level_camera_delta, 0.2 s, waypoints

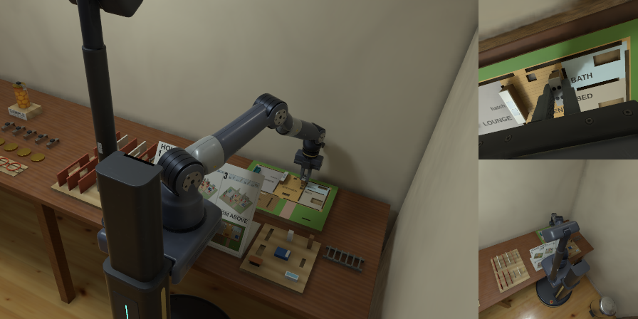R 362 1022 1347, 0 100 0, 91 0 -41, 15. Base. Camera 1062, 5 57 82, 100 -8 0

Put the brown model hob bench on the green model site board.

R500506500500500500485 B500500500
